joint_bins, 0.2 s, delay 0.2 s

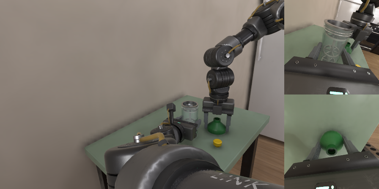R joints 91 65 -123 116 -60 -13 -142, 381 -437 19, 0 0 -100, -99 -16 0, 70. L joints 58 -20 -113 44 13 22 -108, 464 -355 69, -3 -99 -17, -100 3 0, 60. Torso joints 810. Camera 247 248 432, 55 -76 -36, -83 -56 -9

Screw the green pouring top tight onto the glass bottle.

160 130 133 143 102 150 137 140 129 129 128 130 128 127 128 117 127
